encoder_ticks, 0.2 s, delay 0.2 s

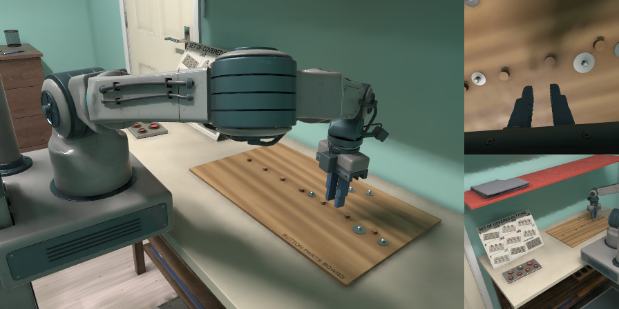R joints 77 76 78 105 -79 75 35, 501 -247 58, 0 0 -100, -19 -98 0, 21. Torso joints 512. Base. Camera -82 -683 484, 52 74 -43, 83 -56 2
2930,2913,2932,3241,1150,2899,2448,21,512,0,0,2048

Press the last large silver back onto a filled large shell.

2937,2938,2911,3136,1143,2904,2393,21,511,0,0,2048
